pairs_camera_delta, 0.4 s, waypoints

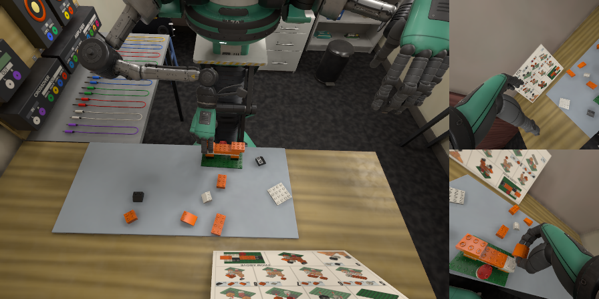R -52 -17 725, -4 54 84, -13 83 -54, 26, tips 15 26 124, 23 67 125, 6 67 125, -10 43 56, -22 42 51. L 280 -124 384, -3 52 85, 28 -81 51, 96, tips 15 12 123, 21 -106 124, 4 -106 125, -13 -107 122, -28 -104 102. Base. Camera 739, 3 -53 -85

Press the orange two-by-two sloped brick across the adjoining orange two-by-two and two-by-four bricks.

R: position x=+42 y=-8 z=+28 rotation rx=+0.7 ry=-2.3 rz=-3.8 grip=-15 thumb thumb_x=+2 thumb_y=+23 thumb_z=-8 index index_x=-1 index_y=-12 index_z=-3 middle middle_x=+0 middle_y=-12 middle_z=-4 ring ring_x=+0 ring_y=+0 ring_z=+0 little little_x=+1 little_y=-1 little_z=+1 | base forward=+0 left=+0 turn_left=+0.0
